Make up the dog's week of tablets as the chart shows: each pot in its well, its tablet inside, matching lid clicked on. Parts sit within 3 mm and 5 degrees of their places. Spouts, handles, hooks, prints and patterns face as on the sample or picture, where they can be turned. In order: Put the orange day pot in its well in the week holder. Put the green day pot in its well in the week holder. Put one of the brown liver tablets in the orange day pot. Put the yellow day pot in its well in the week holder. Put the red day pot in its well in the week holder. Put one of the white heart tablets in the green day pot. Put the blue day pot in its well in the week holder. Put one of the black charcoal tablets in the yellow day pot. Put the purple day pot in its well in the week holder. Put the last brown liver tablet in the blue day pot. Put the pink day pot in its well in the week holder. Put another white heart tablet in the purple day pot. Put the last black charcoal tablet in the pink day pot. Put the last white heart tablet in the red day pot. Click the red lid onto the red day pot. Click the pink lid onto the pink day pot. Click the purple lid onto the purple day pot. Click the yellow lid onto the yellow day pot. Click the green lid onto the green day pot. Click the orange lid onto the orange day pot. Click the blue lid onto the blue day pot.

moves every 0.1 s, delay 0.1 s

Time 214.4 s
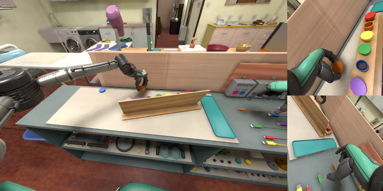C543 R627583318500600500446500584052t515501624i515593626m506544574r490540566l478540559e627537217 L498593367500600500441500420039t515481624i524427625m507427625r490458556l478458551e412540299 E512534

L558499492500505499500e541502515
L558500492500506500500e544501513
L558500491501506500500e545501510
L558500491501506500500e547502508
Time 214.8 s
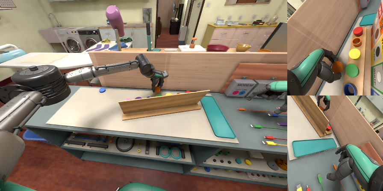C543 R627583318500600500446500584052t515501624i515593626m506544574r490540566l478540559e627537217 L522594364500600499434499425039t515481624i524427625m507427625r490458556l478458551e429540305 E512534

L557499491501505499500e548502505
L553500492500505499500e547502502
L547499493501504499500
L534500495501503500500
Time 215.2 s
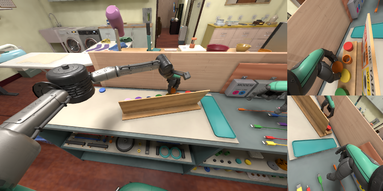C543 R627583318500600500446500584052t515501624i515593626m506544574r490540566l478540559e627537217 L544594360500600500429500430039t515481624i524427625m507427625r490458556l478458551e448541307 E512534

L521499497501502500500
L509499499
L503499499
hold
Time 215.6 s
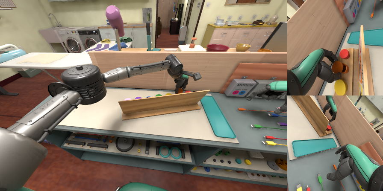C543 R627583318500600500446500584052t515501624i515593626m506544574r490540566l478540559e627538217 L553593359500600500427500431039t515481624i524427625m507427625r490458556l478458551e458541306 E512534

hold
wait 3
L500501498502500500500
L501503496504500500500
L502505493507500501500
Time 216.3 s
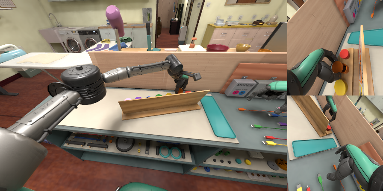C543 R627583318500600500446500584052t515501624i515593626m506544574r490540566l478540559e627538217 L553594359500600501427501431039t515481624i524427625m507427625r490458556l478458551e457541307 E512534

L502506492508500501500
L502506492508500501500
L502505494507500500500t502488498i499506499r500499499
L501505496
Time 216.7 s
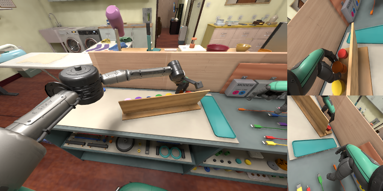C543 R627583318500600500446500584052t515501624i515593626m506544574r490540566l478540559e627538217 L553596357499599512427507432039t515481624i524427625m507427625r490458556l478458551e455542307 E512534

L500504499
L499503502
L500502503
L500502503497500500500
